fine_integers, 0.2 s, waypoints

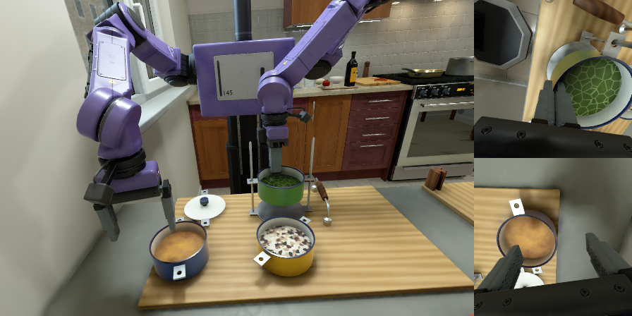R 622 -184 132, 0 0 -100, 29 -96 0, 94. L 372 86 123, 7 2 -100, 99 14 7, 6. Base. Camera 949 37 422, -90 -9 -42, -7 100 -6
62248,-18401,13231,31048,4669,-5,9400,37243,8560,12304,20359,23345,898,559,0,0,0

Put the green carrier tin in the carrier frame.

62202,-18409,13261,31052,4670,-4,9400,37204,8545,8458,20293,23302,1016,43,-11,0,1
